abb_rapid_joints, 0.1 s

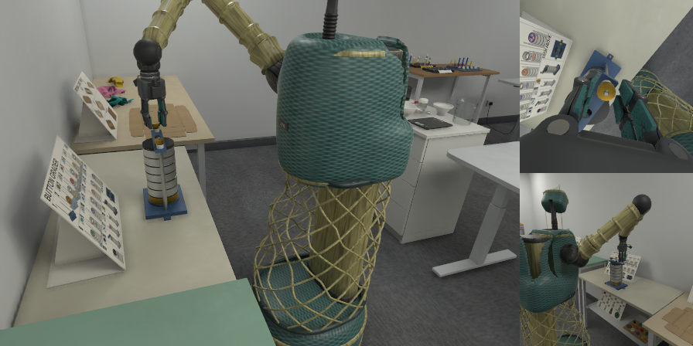R joints 149 41 30 125 120 60 134, 586 -233 288, -1 0 -100, -99 -16 1, 38. Torso joints 630. Base. Camera 812 995 698, -42 -79 -45, -89 45 4
MoveAbsJ [148.7,41.4,30.3,125.1,120.3,60.0,133.7], vmax, fine, tool0;
g_MoveTo 38.3;
Set_torso [629.8];
Set_base [0.0,0.0,0.0];

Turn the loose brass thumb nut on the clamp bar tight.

MoveAbsJ [146.1,44.5,34.4,125.2,117.4,63.4,109.0], vmax, fine, tool0;
